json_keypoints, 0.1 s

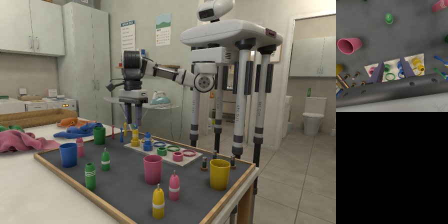R 711 50 167, -1 1 -100, 15 -99 -1, 43. Base. Camera 1090 669 333, -65 -74 -17, -75 66 2
{"arm": {"points": [711.7, 49.2, 286.7, 705.9, 81.4, 167.0, 715.2, 18.8, 166.4]}, "base": [0.0, 0.0, 0.000]}

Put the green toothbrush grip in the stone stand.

{"arm": {"points": [761.5, 70.8, 282.7, 756.4, 102.9, 162.9, 765.8, 40.3, 162.5]}}
